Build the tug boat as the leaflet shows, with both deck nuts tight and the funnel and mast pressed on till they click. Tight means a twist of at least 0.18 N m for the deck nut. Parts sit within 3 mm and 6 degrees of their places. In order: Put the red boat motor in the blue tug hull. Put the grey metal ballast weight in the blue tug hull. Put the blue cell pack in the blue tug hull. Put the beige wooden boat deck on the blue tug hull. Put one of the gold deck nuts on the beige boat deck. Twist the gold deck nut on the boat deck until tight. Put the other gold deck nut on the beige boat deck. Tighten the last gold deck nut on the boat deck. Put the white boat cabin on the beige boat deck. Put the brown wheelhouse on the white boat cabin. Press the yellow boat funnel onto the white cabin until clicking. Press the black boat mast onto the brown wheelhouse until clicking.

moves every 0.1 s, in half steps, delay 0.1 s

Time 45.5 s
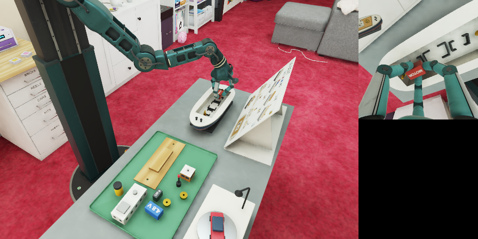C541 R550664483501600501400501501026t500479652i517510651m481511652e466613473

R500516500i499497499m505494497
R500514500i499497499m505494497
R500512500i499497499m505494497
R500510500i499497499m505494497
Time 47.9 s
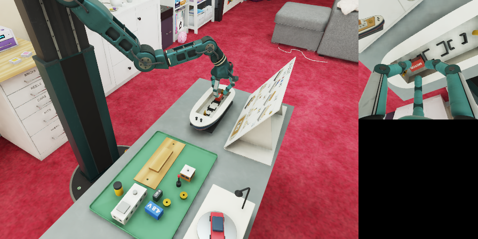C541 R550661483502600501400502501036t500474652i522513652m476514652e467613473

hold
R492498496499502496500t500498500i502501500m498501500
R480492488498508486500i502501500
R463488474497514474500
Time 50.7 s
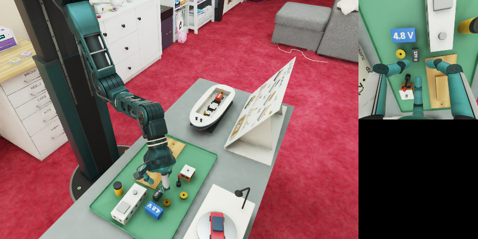C541 R485670363495600497463501593041t500472652i525514652m475515652e438623434

R500502490505506509500
hold
hold
hold
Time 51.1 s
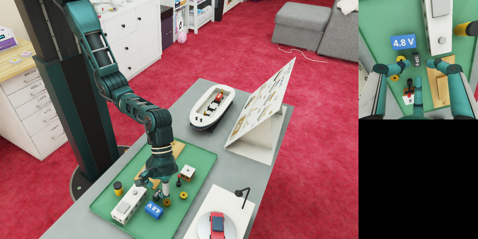C541 R484671361489599502467494594041t500472652i525514652m475515652e443617427

R503516500500498500500t500504500i496498500m504498500
R503532500
R500534500500498500500t500504500i496498500m504498500
R498528501500498500500i497498499m504498499
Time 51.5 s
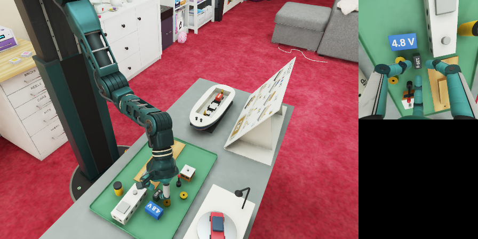C541 R485675361489599502466494594034t500475652i522513652m478513652e443617428

R498516501i499499500m501499500
R500506500t500502500i497498499m504498499
Rt500499500i501500500m499500500
Rt500500501
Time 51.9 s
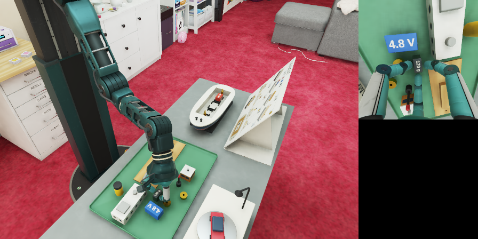C541 R485678361488599502466494594029t500477652i519511652m481511652e443618428

Rt500502501i499500501m501499501
Rt500504501i497498501m503498501
Rt500506499m504498500
Rt500506500i496497500m505497500
Rt500506500i495497500m505497500
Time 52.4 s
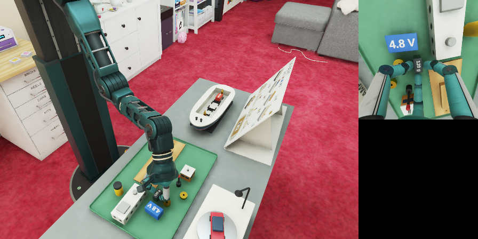C541 R485678361489599502466494594025t500480653i518510653m482510653e443618428

Rt500500499i498499500m505497500
Rt500499499i499500499m505497499
Rm505497500
Rm505497500
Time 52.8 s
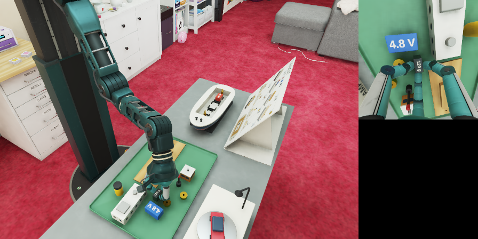C541 R485678361489599502466494594019t500481653i517510653m488507653e443618428

hold
Rt500503499i496497498m503498498
Rt500506497i491495496m506496495
Rt500508497i489494495m508495494
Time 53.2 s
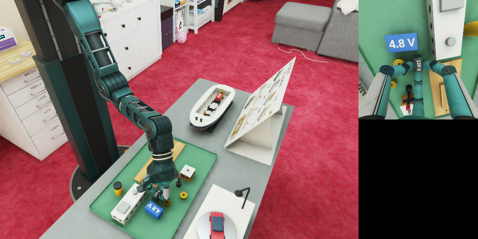C541 R485678361489599502466494594016t500481652i517510653m491505653e443618428

hold
Rt500507497
hold
Rt500507497
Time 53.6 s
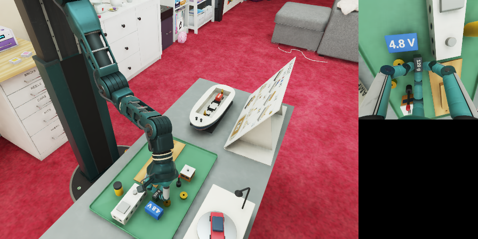C541 R485678361489599502466494594013t500483652i515509652m492504651e443618428

R500498500i490494495
R500486503499500498500t500508497i489494495
R499472506496502493500
R500462516493502482500
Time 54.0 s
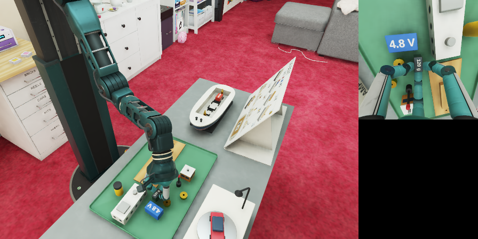C541 R485677361489599502466495594013t500483652i515509652m493504651e443618428

R500460528489504471500
R507470549483506457500t500509495i487493493m508495495
R516484570478506445500t500510495i486492492m509495494
R530496589477504441500
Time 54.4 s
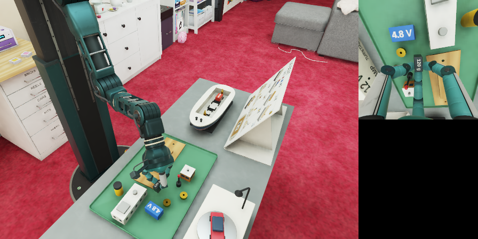C541 R486670367510599493469510595012t500483652i515509652m493504651e434625439

R542498603478504443500m509495495
R551492611485502450500
R558482613488498458500
R562470612493496470500
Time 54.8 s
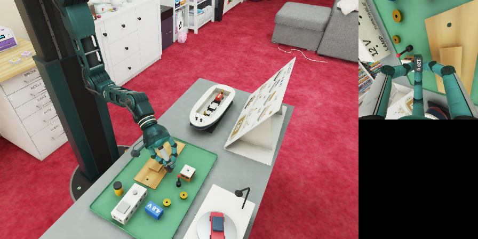C541 R495668388547585478481535592012t500483652i515509652m493504651e417632461

R562462612499496480500
R562454609503494487500
R561454608505494496500
R561456611506494508500m508496495
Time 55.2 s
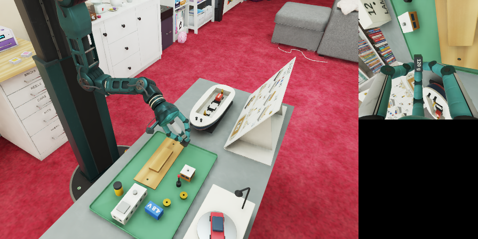C541 R509660412561575477484541590012t500484652i515509652m493504651e410632466

R562460612510492518500
R563468614511492529500
R565478615513492541500
R565494610515492553500
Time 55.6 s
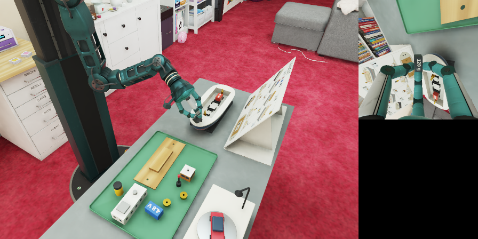C541 R521651435554583483476534591012t500484652i515509652m493504651e424632464

R563506601517492561500m507496496
R554518580515492563500
R544524560516494560500
R532526538512496549500
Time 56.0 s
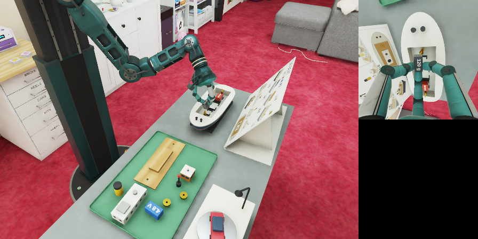C541 R533653456517598494462512592012t500483652i515509652m493504651e455621469

R524522522509496536500
R510516509505498519500
R503504503502500506500
hold
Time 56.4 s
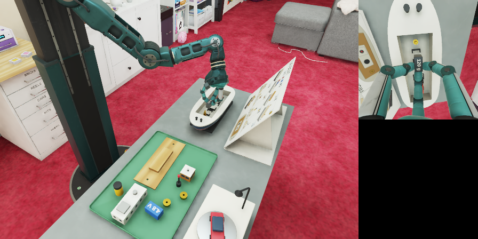C541 R538658463489599501459494591012t500483652i515509652m493504651e472608471

R499498498
Rt500510495i486492492m506497497
hold
R501504502494498502500
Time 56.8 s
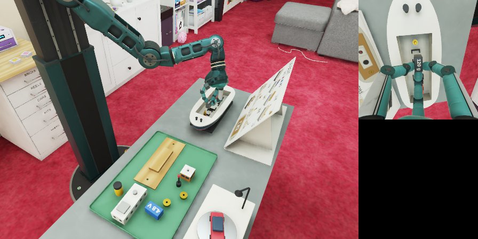C541 R538658462488599502459494591012t500484652i515509652m493504651e472608471

R501516504483492504500
R501522504479490507500
R500522503487494503500
R500520500496498501500
